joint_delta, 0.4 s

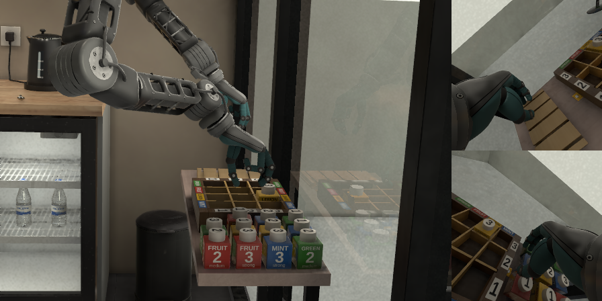R joints -14 36 -41 114 -22 -55 64, 350 -163 131, 8 0 -100, 100 -1 8, 43, tips 15 18 124, 24 76 126, 7 76 126, -10 40 66. L joints 3 71 -55 119 0 -39 70, 355 290 165, 0 0 -100, -98 19 0, 20, tips 15 -29 124, 24 -64 125, 6 -64 125, -10 -40 66. Torso joints 610. Base. Camera 116 -1829 582, 10 97 -22, 99 -10 4

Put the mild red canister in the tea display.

R446558529495485564549501t500500500i500500500m500500500r500500500 L500500500500500500500501t500500500i500500500m500500500r500500500 B500500500
